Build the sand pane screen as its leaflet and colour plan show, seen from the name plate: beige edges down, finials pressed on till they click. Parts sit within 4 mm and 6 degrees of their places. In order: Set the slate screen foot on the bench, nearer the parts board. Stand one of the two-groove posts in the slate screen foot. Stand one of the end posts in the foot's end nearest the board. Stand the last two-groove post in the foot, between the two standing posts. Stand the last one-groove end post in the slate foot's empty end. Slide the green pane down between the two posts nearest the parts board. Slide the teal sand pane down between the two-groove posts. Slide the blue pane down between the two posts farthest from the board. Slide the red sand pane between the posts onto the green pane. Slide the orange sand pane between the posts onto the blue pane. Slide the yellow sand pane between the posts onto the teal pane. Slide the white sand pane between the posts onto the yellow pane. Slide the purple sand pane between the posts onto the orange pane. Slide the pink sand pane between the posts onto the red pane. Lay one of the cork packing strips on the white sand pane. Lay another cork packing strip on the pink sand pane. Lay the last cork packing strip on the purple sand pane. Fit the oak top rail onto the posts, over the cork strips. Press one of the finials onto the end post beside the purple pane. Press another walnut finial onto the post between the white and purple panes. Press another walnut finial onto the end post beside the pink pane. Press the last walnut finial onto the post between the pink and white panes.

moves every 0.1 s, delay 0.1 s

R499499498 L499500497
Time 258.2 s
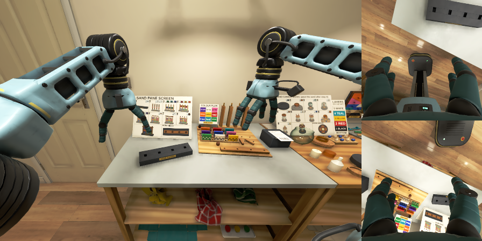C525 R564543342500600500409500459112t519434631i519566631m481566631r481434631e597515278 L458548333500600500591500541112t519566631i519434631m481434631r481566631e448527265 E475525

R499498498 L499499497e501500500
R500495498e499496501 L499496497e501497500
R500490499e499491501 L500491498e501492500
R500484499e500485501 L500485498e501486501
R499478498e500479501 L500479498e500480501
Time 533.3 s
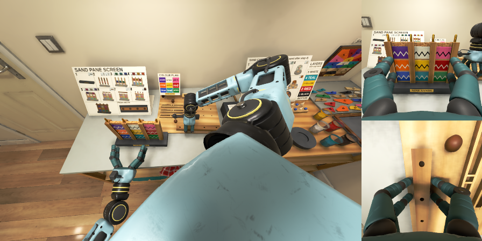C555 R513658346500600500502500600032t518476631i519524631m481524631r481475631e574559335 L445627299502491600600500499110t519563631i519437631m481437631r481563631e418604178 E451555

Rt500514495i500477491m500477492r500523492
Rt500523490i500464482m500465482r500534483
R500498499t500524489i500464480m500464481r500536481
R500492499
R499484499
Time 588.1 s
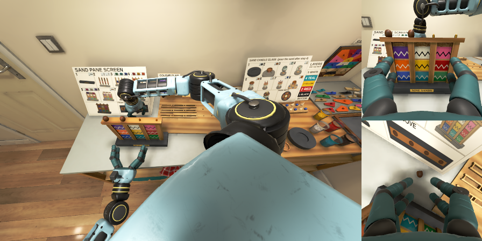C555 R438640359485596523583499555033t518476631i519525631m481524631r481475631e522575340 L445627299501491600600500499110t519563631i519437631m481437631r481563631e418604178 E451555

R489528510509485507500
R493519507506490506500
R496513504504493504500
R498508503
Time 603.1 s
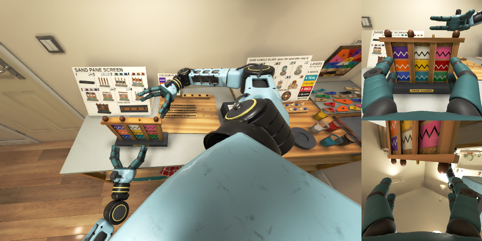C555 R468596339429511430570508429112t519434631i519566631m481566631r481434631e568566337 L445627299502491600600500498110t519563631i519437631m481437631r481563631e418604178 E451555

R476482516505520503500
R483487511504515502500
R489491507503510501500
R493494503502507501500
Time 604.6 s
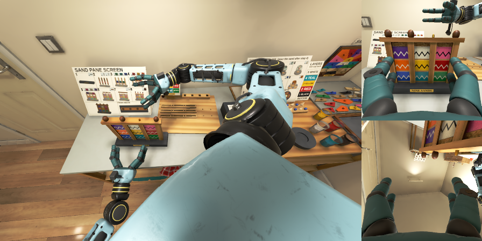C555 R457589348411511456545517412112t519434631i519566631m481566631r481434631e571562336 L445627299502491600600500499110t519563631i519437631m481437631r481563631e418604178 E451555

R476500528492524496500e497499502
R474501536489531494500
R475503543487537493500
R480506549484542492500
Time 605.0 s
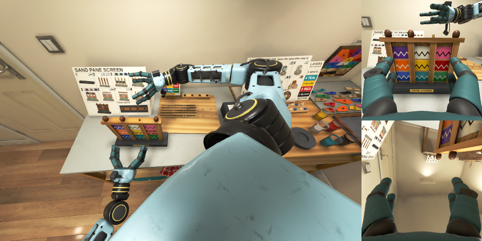C555 R450589356404512476525508404112t519434631i519566631m481566631r481434631e570562337 L445627299501491600600500499110t519563631i519437631m481437631r481563631e418604178 E451555

R487509553482546492500
R498514554480550491500
R510517552480552491500
R523521547480554490500
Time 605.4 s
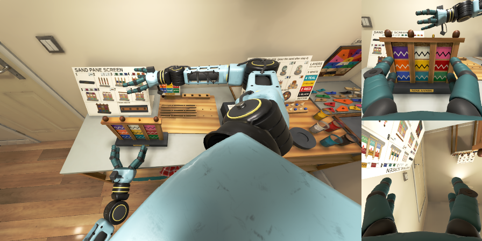C555 R445592373404520518480490403112t519434631i519566631m481566631r481434631e568562338 L445627299501491600600500499110t519563631i519437631m481437631r481563631e418604178 E451555

R535524540481554489500e492500504
R545524530482553489500e489499505
R552523520485552489500e490500505
R557519510488549489500e490499505
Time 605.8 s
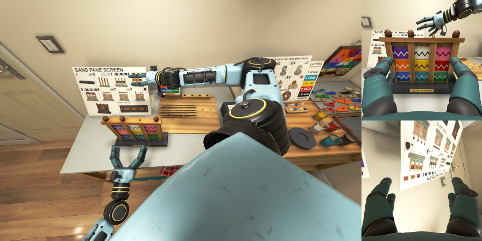C555 R454599389430538560430476433112t519434631i519566631m481566631r481434631e566562339 L445627299501491600600500499110t519563631i519437631m481437631r481563631e418604178 E451555

R558514502491545489500e489498505
R556509496493540489500
R550505492495534490500
R542502491497528491500
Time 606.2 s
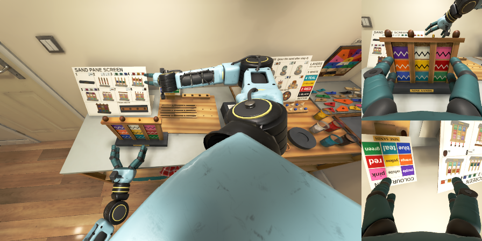C555 R472605392470552580405480478112t519434631i519566631m481566631r481434631e564561340 L445627299501491600600500499110t519563631i519437631m481437631r481563631e418604178 E451555

R533500491498522492500
R523499493499515494500
hold
hold
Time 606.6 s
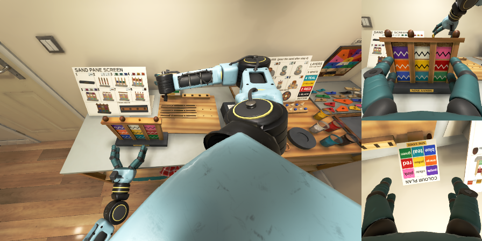C555 R484606389496556583401488503112t519434631i519566631m481566631r481434631e562562341 L445627299502491600600500499110t519563631i519437631m481437631r481563631e418604178 E451555

hold
R501499498
hold
hold
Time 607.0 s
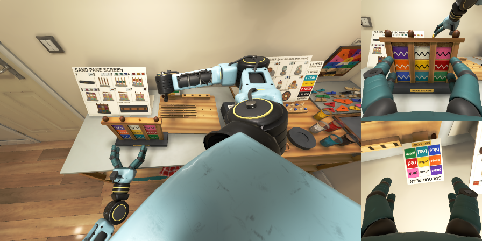C555 R486606389500556583401489507112t519434631i519566631m481566631r481434631e562562341 L445627299502491600600500498110t519563631i519437631m481437631r481563631e418604178 E451555

hold
hold
hold
R499499498
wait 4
R501501499 L500501499
R501507499e499504501 L500507499e500508500
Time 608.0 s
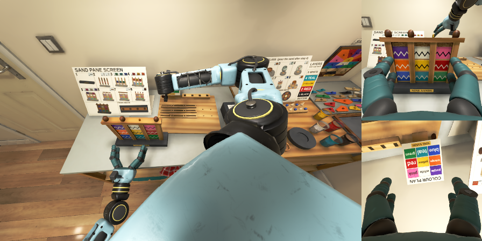C555 R486606389500556583401489507112t519434631i519566631m481566631r481434631e561562341 L445627299502491600600500499110t519563631i519437631m481437631r481563631e418604178 E451555

R501516499e499513501 L500516499e500517500
R500525499e499523501 L500526499e500525501
R500532499e498529500 L500533499e500529502
R500532499e498530500 L500533499e500530502
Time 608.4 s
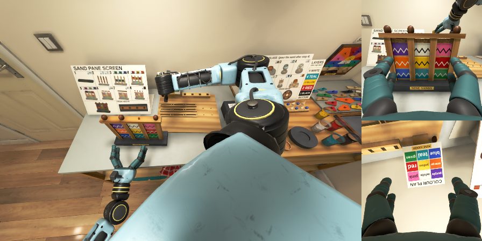C555 R486606389500556583401489507112t519434631i519566631m481566631r481434631e561561341 L445627299502491600600500499110t519563631i519437631m481437631r481563631e418604178 E451555

R500531498e499530500 L500532499e500530501
R500529498e499530500 L500529498e500529500
R500524498e500528500 L501524498e500528499
R500515499e500522500 L500516498e499522498
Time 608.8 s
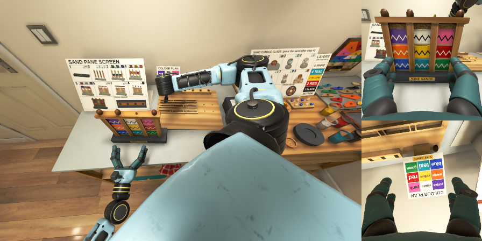C555 R486607389500556583401489507112t519434631i519566631m481566631r481434631e561561341 L445629299502491600600500498110t519563631i519437631m481437631r481563631e418605178 E451555

R501507499 L500507499
L500502499
hold
hold
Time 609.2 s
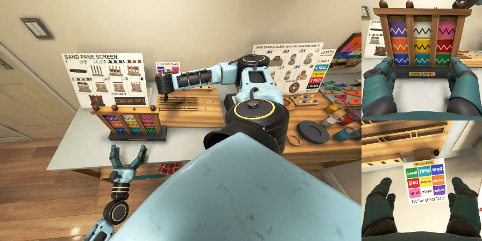C555 R486605389500556583401489507112t519434631i519566631m481566631r481434631e561561341 L445627299501491600600500499110t519563631i519437631m481437631r481563631e418604178 E451555

hold
R497506501500504497500
R494513503500508494500
R491520505501511490500
R489523505501512489500
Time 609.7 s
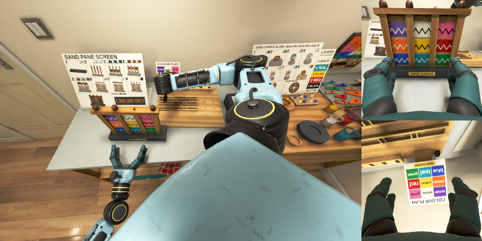C555 R485607390504556583401492510112t519434631i519566631m481566631r481434631e558562342 L445627299501491600600500499110t519563631i519437631m481437631r481563631e417604178 E451555

R489524504501513488500
R490524503501514488500
R490524501501514488500
R490523501501513488500
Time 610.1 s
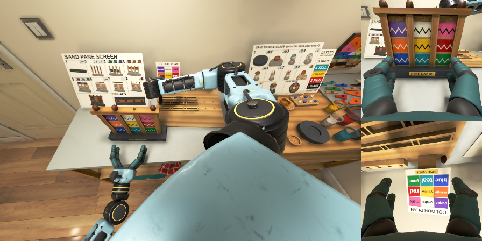C555 R483615391522554581403504524112t519434631i519566631m481566631r481434631e545569343 L445627299501492600600500499110t519563631i519437631m481437631r481563631e418604178 E451555

R490521500501512489500
R491519499500510490500
R493517499500509492500
R494514498500508493500
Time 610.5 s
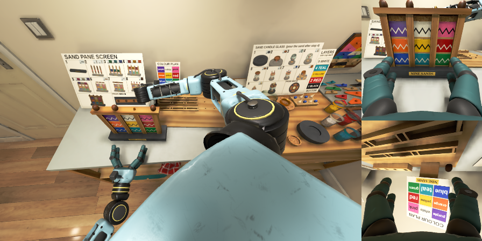C555 R480622392540549577408516537112t519434631i519566631m481566631r481434631e532575342 L445627299501492600600500499110t519563631i519437631m481437631r481563631e418604178 E451555

R496510498
hold
hold
hold
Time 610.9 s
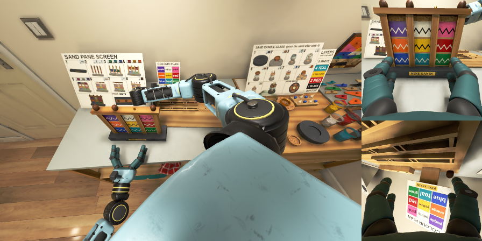C555 R479626392548547574412521543112t519434631i519566631m481566631r481434631e525577340 L445627299501491600600500499110t519563631i519437631m481437631r481563631e418604178 E451555

hold
Rt500494497i500502498m500506497r500495498
Rt500490495r500494497
Rt500490495m500506497r500494497
Rt500490494i500499500m500506497r500494497
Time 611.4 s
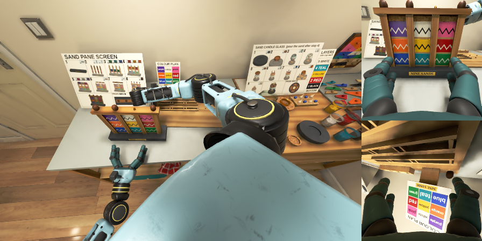C555 R478626392548547574412521543112t519429628i519567630m481569630r481431630e524577340 L445627299501491600600500499110t519563631i519437631m481437631r481563631e418604178 E451555

Rt500490494i500497501m500506497r500494497
Rt500490494m500506497r500494497
Rt500492495i500497501m500506497r500494497
Rt500493494m500506496r500494496
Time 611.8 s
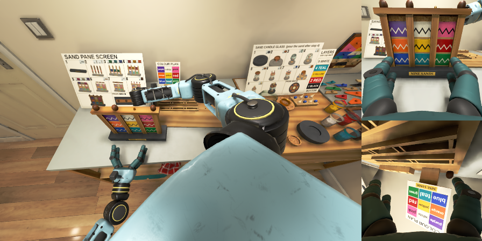C555 R478626392548547574412521543112t519416621i519566630m481576626r481425626e524577340 L445627299502491600600500499110t519563631i519437631m481437631r481563631e418604178 E451555

Rt500495495i500498500m500506496r500494496
Ri500498500m500506496r500494496
Ri500498500m500506496r500494496
Rt500499500i500498500m500506496r500495496
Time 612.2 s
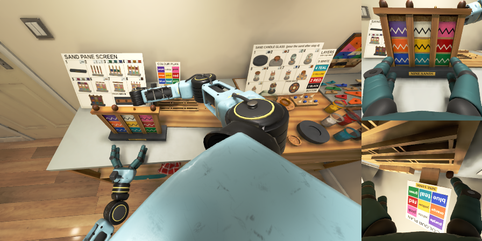C555 R478626392548547574412521543112t519409616i519563630m481582622r481418622e524577340 L445627299502491600600500498110t519563631i519437631m481437631r481563631e418604178 E451555

Ri500497501m500506496r500495497
Rt500499499m500505496
Ri500497500m500504496
Rr500496497
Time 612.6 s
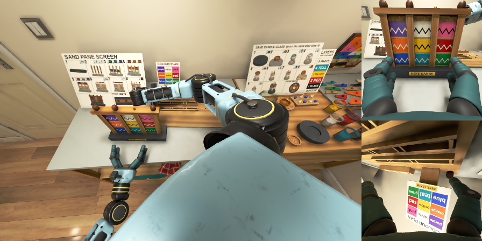C555 R478626392548547574412521543112t519408616i519561631m481589618r481412618e524577340 L445627299502491600600500498110t519563631i519437631m481437631r481563631e418604178 E451555

Ri500499500m500502498r500497497
Rm500501500r500498498
Rm500500501r500498498
Rm500501500r500499499
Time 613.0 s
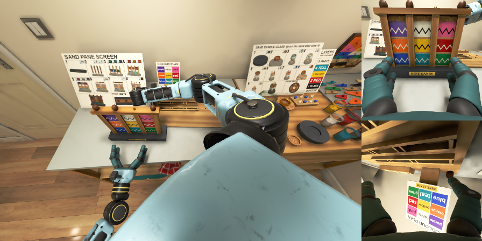C555 R478626392548547574412521543112t519408615i519559631m481592615r481409616e524577340 L445627299502491600600500498110t519563631i519437631m481437631r481563631e418604178 E451555

Rm500501499
Rm500502498
Rm500502498
hold
Rm500502498
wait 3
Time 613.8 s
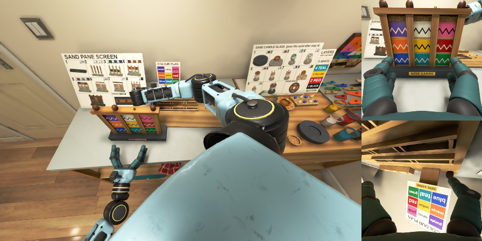C555 R478626392548547574412521543112t519408615i519559631m481595613r481408615e524577340 L445627299502491600600500498110t519563631i519437631m481437631r481563631e418604178 E451555

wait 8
R498501505
R496503512
R494504521501500500500
R493503526
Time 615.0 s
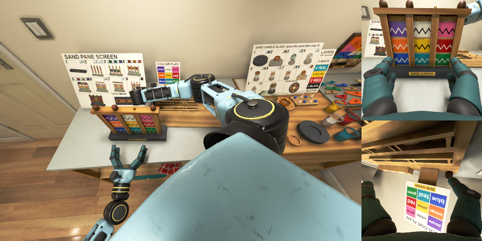C555 R478627394548547574413521543112t519408615i519559631m481595612r481408615e523577340 L445627299501491600600500499110t519563631i519437631m481437631r481563631e418604178 E451555

R495501529
R497500531
R500499530
R503499528
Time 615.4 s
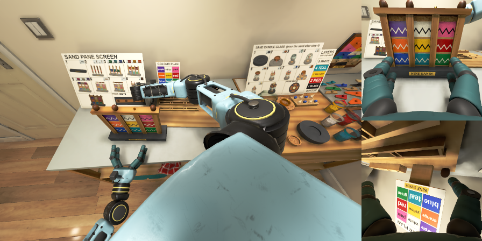C555 R476628403549546574413521544112t519408615i519559631m481595612r481408615e518577338 L445627299501491600600500499110t519563631i519437631m481437631r481563631e418604178 E451555

R504500525
R505502522
R505505516
R505507511
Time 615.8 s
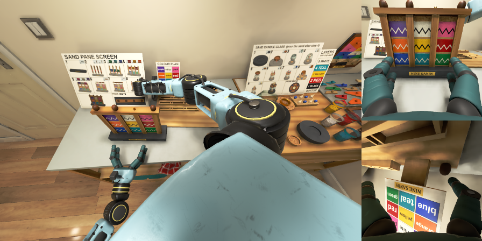C555 R477628412549546574413521544112t519408615i519559631m481595612r481408615e515577338 L445627299501491600600500499110t519563631i519437631m481437631r481563631e418604178 E451555

R505508507
R504507505
R503505503
hold
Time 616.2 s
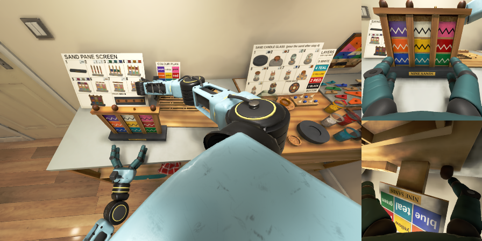C555 R478631414548546574412521544112t519408615i519559631m481595612r481408615e514577337 L445627299501491600600500499110t519563631i519437631m481437631r481563631e418604178 E451555

hold
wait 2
R502499498
R503498496499500500500
R505498494
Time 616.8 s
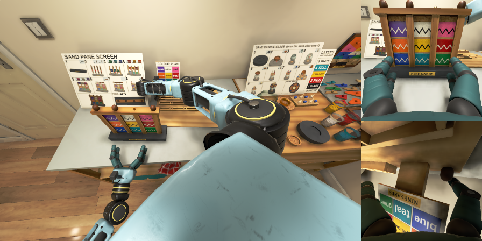C555 R479631415548546575412521543112t519408615i519559631m481595612r481408615e513578336 L445627299501491600600500499110t519563631i519437631m481437631r481563631e418604178 E451555

R505498493
R505499493
R504499493
R504499492e506497503
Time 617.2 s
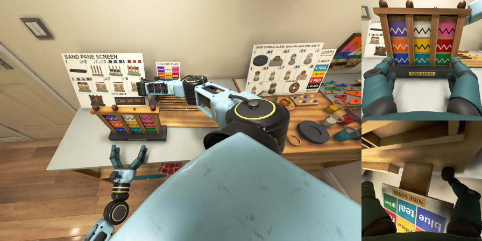C555 R480631413548547574412521543112t519408615i519559631m481595612r481408615e516578338 L445627299502491600600500498110t519563631i519437631m481437631r481563631e418604178 E451555

R505499492
R505499492
R505499492m500502498
R505499493500500500500
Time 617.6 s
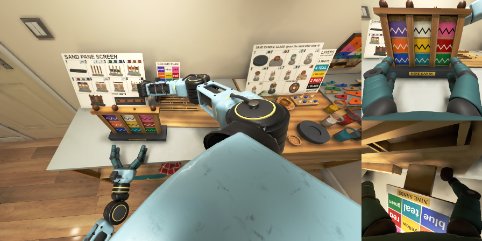C555 R481631411548547574412521543112t519408615i519559631m481595612r481408615e519577339 L445627299502491600600500498110t519563631i519437631m481437631r481563631e418604178 E451555

R505499493m500502498
R505500492
R505500492
R505500492
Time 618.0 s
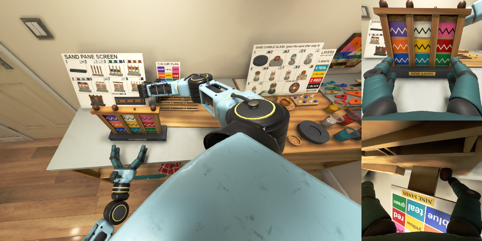C555 R482631409548547574412521543112t519408615i519559631m481598610r481408615e522577339 L445627299502491600600500498110t519563631i519437631m481437631r481563631e418604178 E451555

R505499493m500499501
R505499493i500498500m500498503
R506499493m500496504
R505499493i500494502m500495505
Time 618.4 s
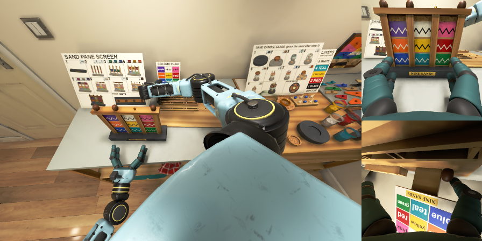C555 R483631407548547574412521543112t519408615i519562630m481598610r481408615e524577340 L445627299502491600600500498110t519563631i519437631m481437631r481563631e418604178 E451555

R500499500500500500500i500494502m500495505
Rm500495505
Ri500494502m500495505
Ri500494502m500498502
